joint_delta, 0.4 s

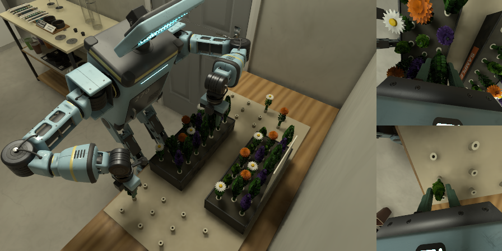R joints 99 86 -83 130 -95 85 -46, 348 -389 93, -1 0 -100, 100 1 -1, 32. L joints 118 20 -85 103 95 -96 -7, 445 40 197, 0 0 -100, 100 1 0, 40. Torso joints 430. Base. Camera 827 -622 1014, -41 52 -75, 79 61 -1

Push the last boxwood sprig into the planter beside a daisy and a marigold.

R511502514503517519500498 L491501494503490507501497 B500500500
